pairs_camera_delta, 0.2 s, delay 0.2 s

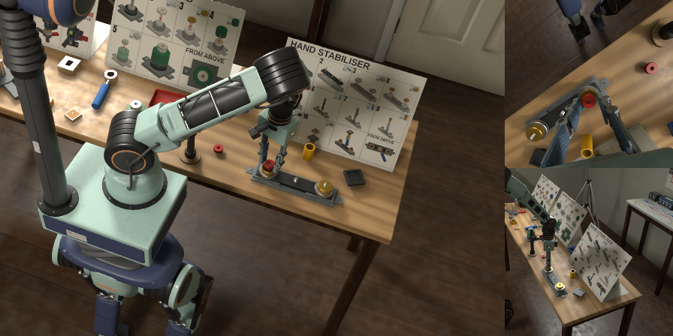R 52 -20 1768, -11 62 77, -78 -54 32, 38. Base. Camera 1425, 11 -62 -77

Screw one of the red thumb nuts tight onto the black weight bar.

position x=+0 y=+0 z=+0 rotation rx=-1.2 ry=+7.7 rz=+9.9 grip=-38 | base forward=+0 left=+0 turn_left=+0.0
